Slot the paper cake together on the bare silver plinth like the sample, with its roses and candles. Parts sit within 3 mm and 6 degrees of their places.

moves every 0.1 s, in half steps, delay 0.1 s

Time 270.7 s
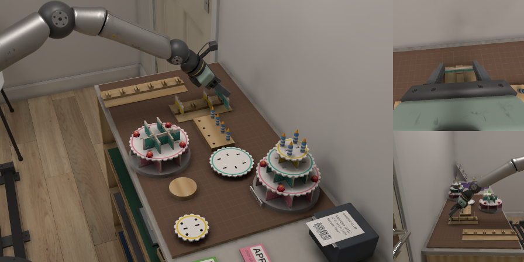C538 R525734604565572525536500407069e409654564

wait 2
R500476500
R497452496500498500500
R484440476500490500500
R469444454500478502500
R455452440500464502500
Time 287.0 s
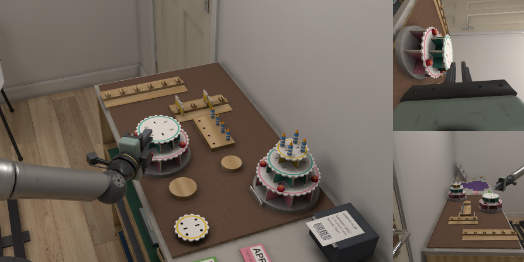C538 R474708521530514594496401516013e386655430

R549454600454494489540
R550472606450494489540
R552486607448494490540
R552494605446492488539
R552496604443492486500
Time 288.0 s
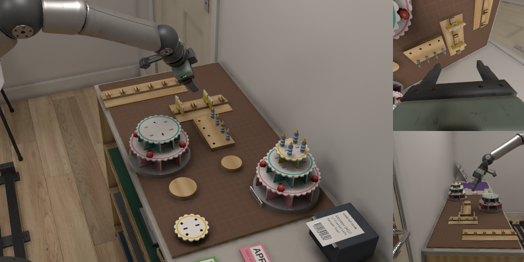C538 R502704577531583547470462587088e411621508

R547564588452496489500e527562654
R542580579458496490500e525582638
R536592565464496491500e522596618
R527592545473498494500e519592586
R516584526483500496500
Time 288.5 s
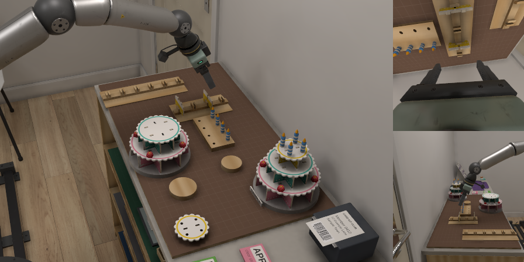C538 R512723598537591517464497593088e417642542

R507566507
R502546500498500500500
R502526498
hold
R500504498
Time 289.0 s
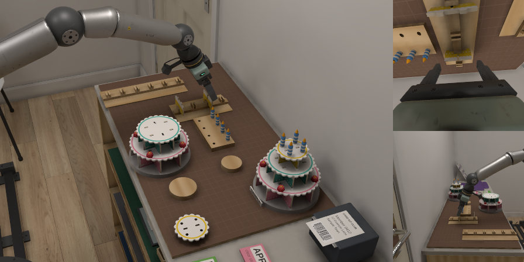C538 R513734599538591514464500593088e419650545

hold
hold
hold
R500518500
R498534500
R498538500
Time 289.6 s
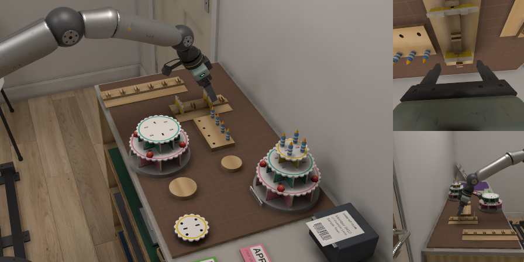C538 R513737599538592514464500593088e419651546

R500530500500498498500
R500518500
R500510500
hold
hold
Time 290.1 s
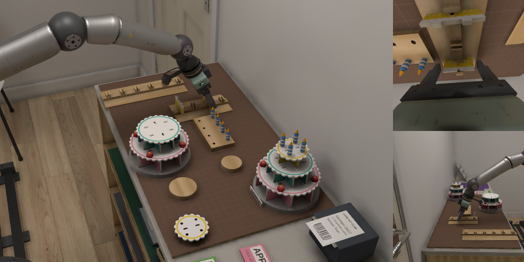C538 R513742599538591515463500593088e420654546

R500500500500500500481
hold
hold
R500500500500500500497
hold
R500500500500500500497
R500500500500500500497
R500500500500500500497
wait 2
R500478500
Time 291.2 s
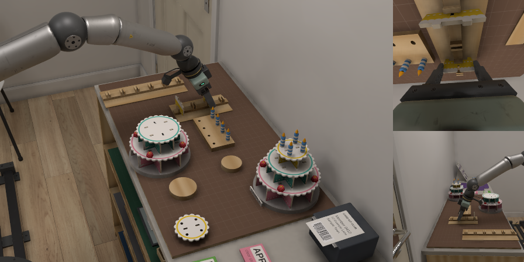C538 R513742599538591515463500593071e420654546

R497456496
R489442481
R480442462
R469446444
R459454429500498502500
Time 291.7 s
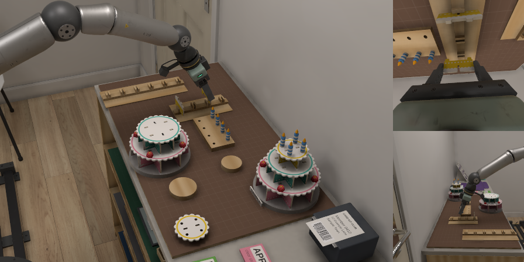C538 R510730593539591515463500593071e416638540

R454458422500496502500
R454462420498496500500
R454466420498496500500
R454468420500496502500
R455470418500496502500
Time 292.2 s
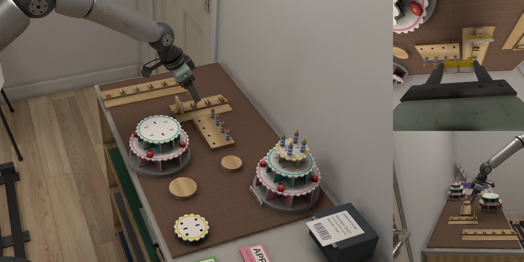C538 R497719572538591516460501592071e406617524

R453472416500496500500
R453474418500496500500
R453476416500496502500
R453480418
R454486420500498500500
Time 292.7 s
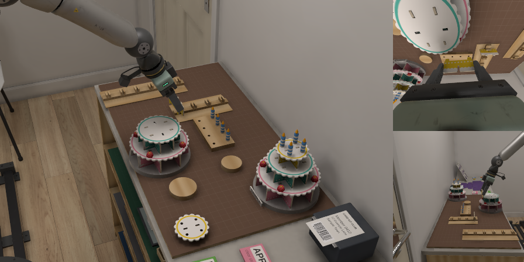C538 R485712548537591517457500590071e394605508

R462500433
R472514450
R486522474498498502500
R495524493
R500518500
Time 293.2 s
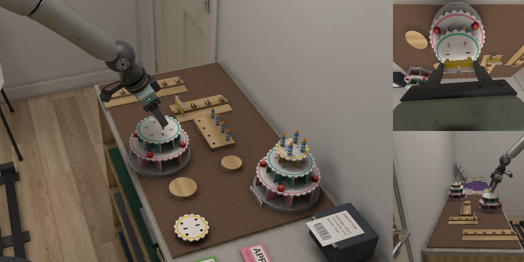C538 R477714535537591518455501590071e390603501

R500508500
hold
hold
hold
R502504500503502493500
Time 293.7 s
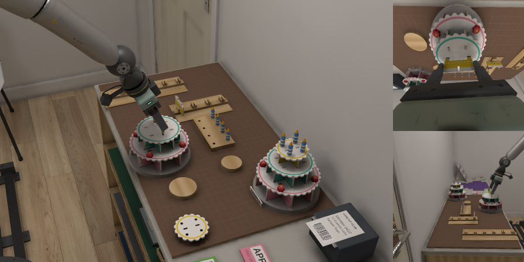C538 R477716535536592517455501589071e391603501

R502508500506502489500
R500506500505500491500
R498504500
R496504499
R495504497
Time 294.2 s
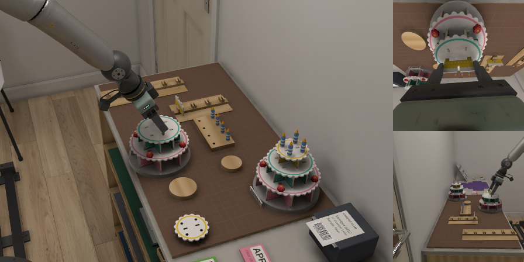C538 R477717535542589520456501590071e390603500

R498506498499500504500
R502506500497500507500
R502508502497500507500
R502508502497500507500
R502508502
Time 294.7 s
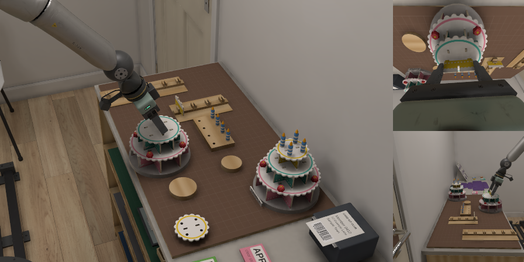C538 R477718535537591518456500590071e392604501

R502508500
hold
hold
R500502500500500500515
R500500500
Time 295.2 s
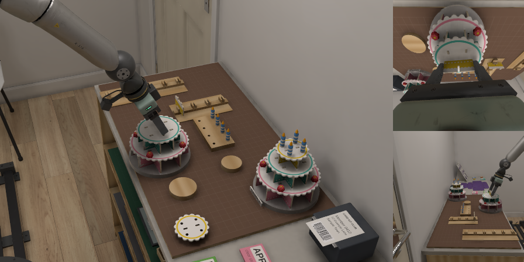C538 R477719535537591518456500590086e392604501

hold
hold
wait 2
R500478500
R500456502
R504442514498500502500
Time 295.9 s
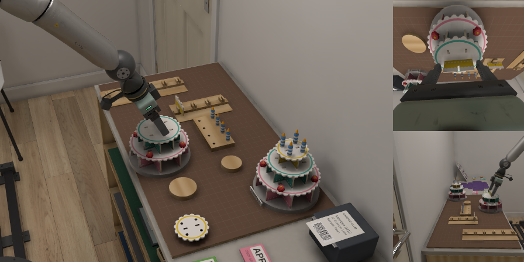C538 R477716535537591518456500590086e390602501

R509442533497500507500
R515466562496502511500e509506531
R518494582494504513500e535522545
R521516590492504517500
R521524590493504519500
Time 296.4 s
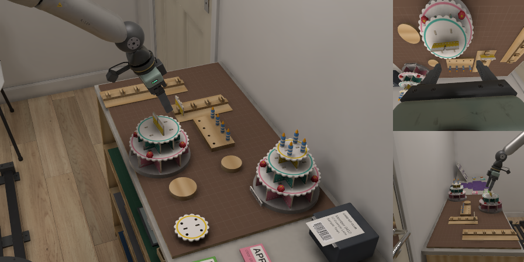C538 R480707550529595514457500590086e395605511

R521532588491504520500
R519538586491506520500
R517542586491506520500
R518546582491504520500
R518548580492504517500
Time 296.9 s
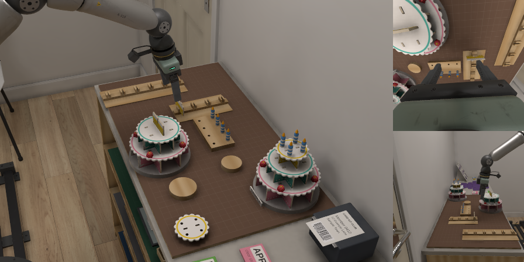C538 R486717574511599504462500592086e410625530

R517550572494504515500
R514550556497502509500
R512550541499500504500
R507540521
R501530506500500500500
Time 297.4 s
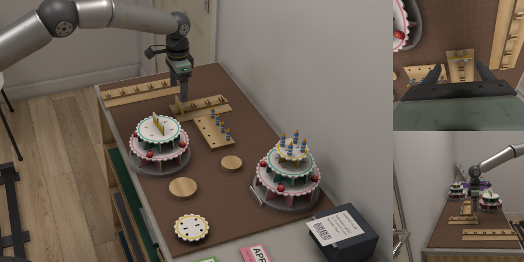C538 R489730590500600500464500593086e418644542

R500516498
R500508500
hold
hold
R500518500
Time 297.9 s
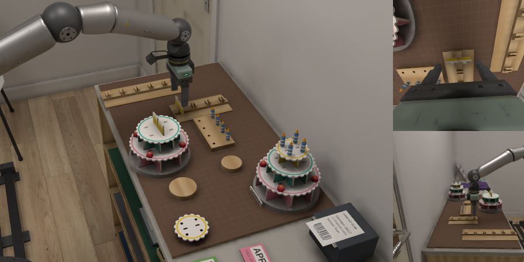C538 R489734590500600500464500593086e418645542

R500538500
R500540500
R502530500
R500520500
R500510500
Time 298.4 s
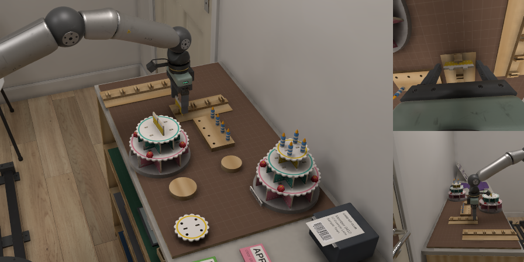C538 R489742590500600500464500593086e420649543

R500502500
R500502500500500500483
R500500500
hold
R500500500500500500496
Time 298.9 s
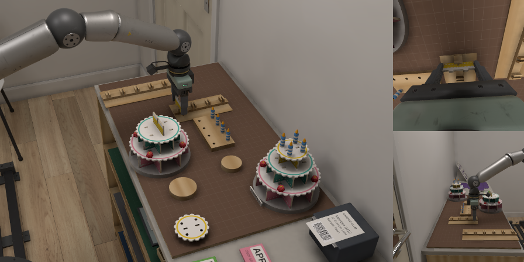C538 R489743590500600500464500593071e420650543

hold
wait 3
R500474500
R500448498500502500500
R498428484500514500500
R493422467500528500500
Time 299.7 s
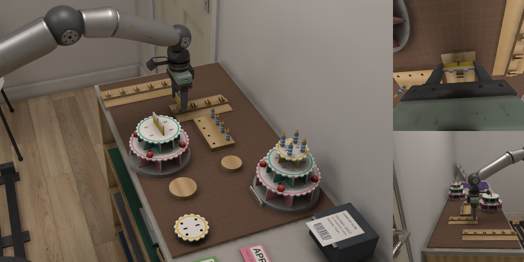C538 R489735589500600500466500594071e418644541

R486420444500546500500
R481430428500562502500
R483444426500568502500e471434458
R483454428500568500500
R481460428500566500500
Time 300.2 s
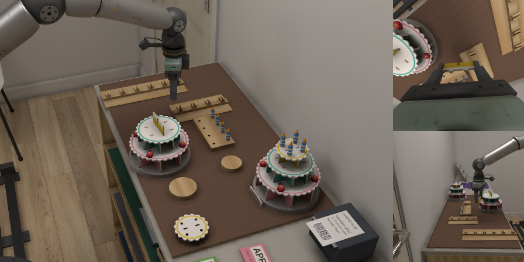C538 R485716572500600500517500599071e410624531

R481462426500566502500
R483466424500568502500
R482468420498566500500
R479472414498564500500
R479478410500560500500
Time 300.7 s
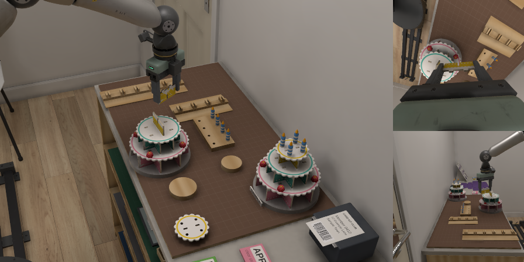C538 R480707551500600500572500569071e400611524

R480494418500546500500
R484508436500528500500
R493520467500512502500
R499524490
R500518500
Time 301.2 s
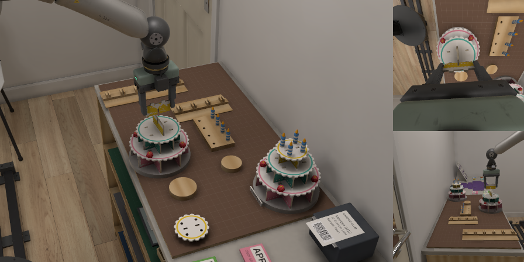C538 R476708535500600500590500544071e397608520

R500508500
hold
R500502500
hold
hold
hold
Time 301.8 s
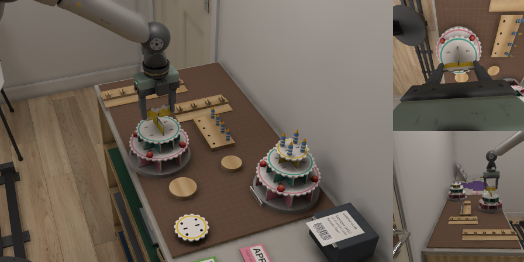C538 R476710535500600500590500544071e398609520

R500504502498500500500
R498508502
R498512502
R500512500
R500514500
R500516500
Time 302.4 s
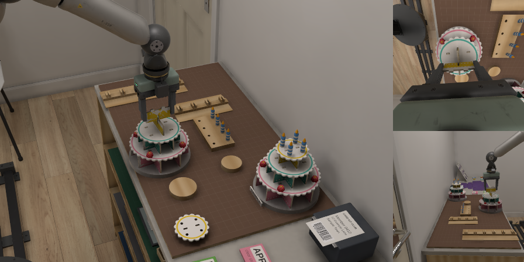C538 R476712535499600499590501544071e399610521

R500516500
R500516500
R500516498
R500514498
hold
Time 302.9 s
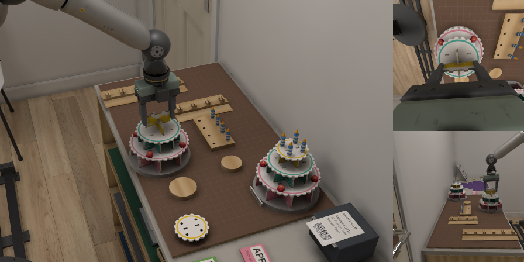C538 R476716535500600499590501544071e400611521

R500506500
hold
hold
R500508500
R500516500
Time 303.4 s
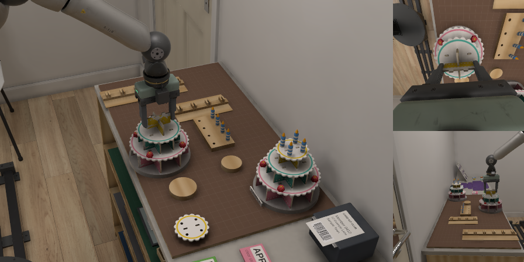C538 R476716535500600499590501544071e400611521

R500518500
R500516500
R500510500
hold
hold
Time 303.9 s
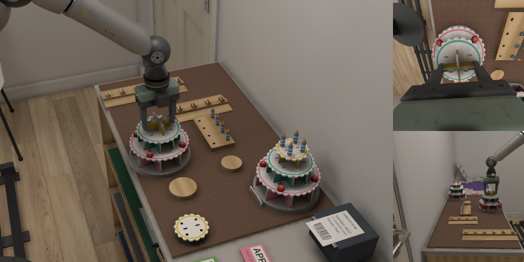C538 R476719535500600499590501544071e401612521

R500502500500500500515
R500500500
hold
hold
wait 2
R500474500
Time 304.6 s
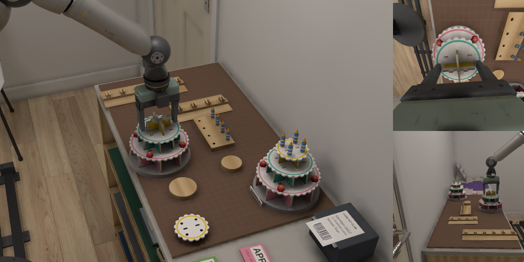C538 R476719535500600499590501544086e401612521

R501452496
R508454471500508500500
R519472440500522500500
R529496413500542500500
R534516400500558500518e528522468
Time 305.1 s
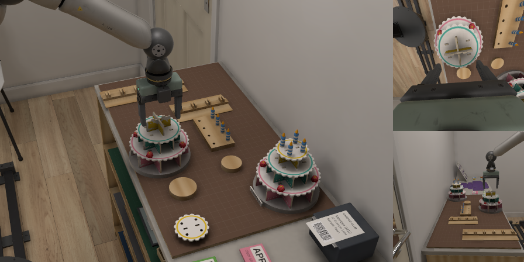C538 R480711523500600500596500528086e400610517

R534528402500564500500
R529530409500566500500
R526530417500566500500
R527530421500566500500
R527530421500568498500
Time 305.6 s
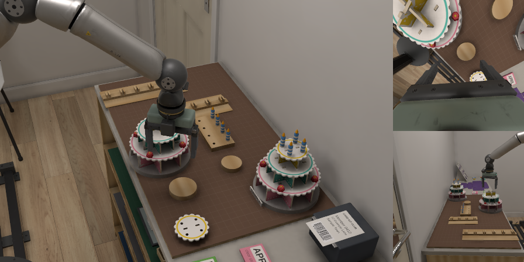C538 R488719498499600500594501466104e409619511

R527532421498568498500
R526536419500566500500
R528540417500566500500
R529544413500562498500
R529550413500556498500
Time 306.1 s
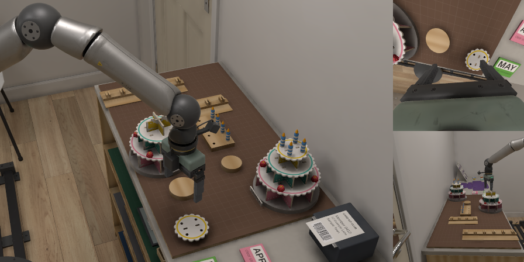C538 R496729475499600500555501417104e419633503

R524552428500542500500
R515550449500524500500
R508540474498510498500
R503530491
R500516502
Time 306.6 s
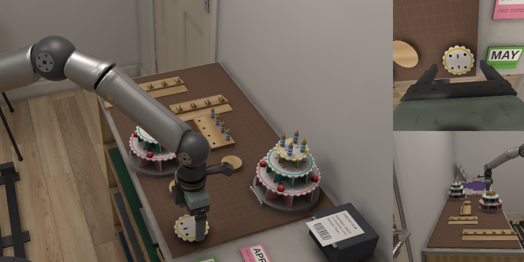C538 R500741464500600500536500407104e425645497

R500508502
hold
hold
hold
R500514500
R500530500502500500500
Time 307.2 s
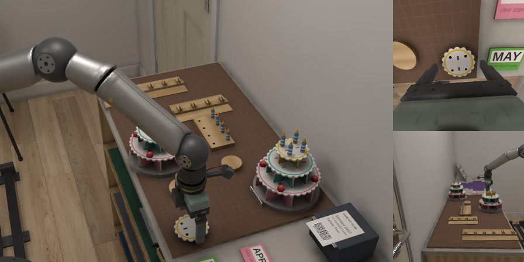C538 R500742464500600500536500407104e425646497

R500526500
R500512500
hold
hold
R500500500500500500478
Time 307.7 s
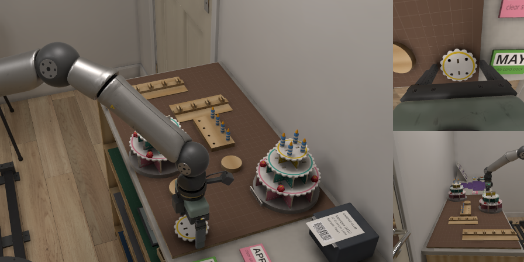C538 R500747464500600501536501407104e426648496

hold
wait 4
R500500500500500500495
hold
hold
R499478504
